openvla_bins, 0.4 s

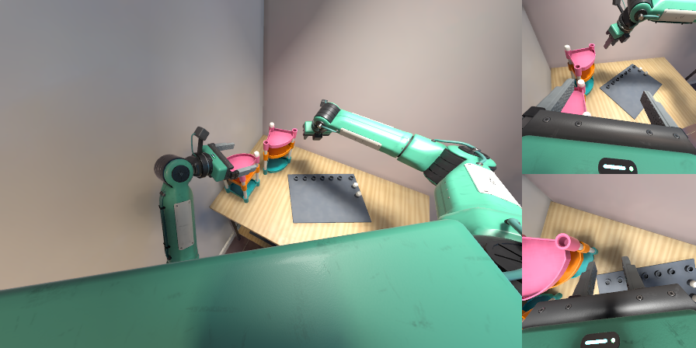R 237 -177 827, 1 14 99, 100 0 -1, 42. L -65 -56 562, 70 -23 68, 63 64 -43, 110. Base. Camera 1650, 0 -56 -83

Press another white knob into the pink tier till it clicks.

189 168 136 127 142 150 97 128 128 128 128 128 128 255 128 128 128
